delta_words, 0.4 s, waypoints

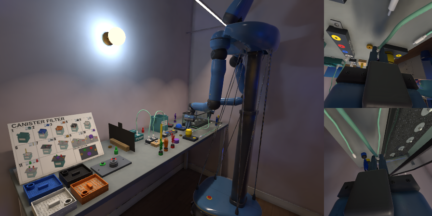R 531 375 1687, 12 84 53, -87 -16 46, 10. L 246 427 1403, -25 88 -40, 83 -2 -56, 10. Base. Camera 1294, 0 17 99, 100 -3 0

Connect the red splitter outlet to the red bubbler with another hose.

R left 92 up 67 near 75 tipnear 18 ccw 2 tipleft 16 close 10 L left 64 up 30 near 8 tipaway 20 ccw 10 tipright 10 close 10 B500500500
